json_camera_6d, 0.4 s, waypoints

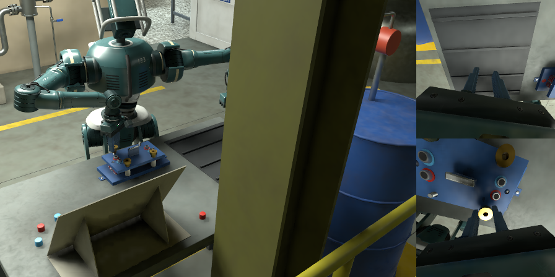R -378 33 1797, -6 87 49, -36 44 -82, 29. L 100 -80 1892, -6 86 51, -92 15 -37, 30. Base. Camera 1041, 6 -86 -50
{"right": {"position": [-0.378, 0.033, 1.797], "rotation": [0.933, 0.224, -0.283, -0.355, 0.441, -0.824], "gripper": 0.029}, "left": {"position": [0.100, -0.080, 1.892], "rotation": [0.394, 0.487, -0.780, -0.917, 0.150, -0.369], "gripper": 0.030}, "base": [0.000, 0.000, 0.000]}

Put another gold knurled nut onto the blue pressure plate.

{"right": {"position": [-0.378, 0.034, 1.797], "rotation": [0.933, 0.224, -0.283, -0.356, 0.440, -0.824], "gripper": 0.024}, "left": {"position": [0.100, -0.080, 1.892], "rotation": [0.394, 0.487, -0.780, -0.917, 0.150, -0.370], "gripper": 0.030}, "base": [0.000, 0.000, 0.000]}
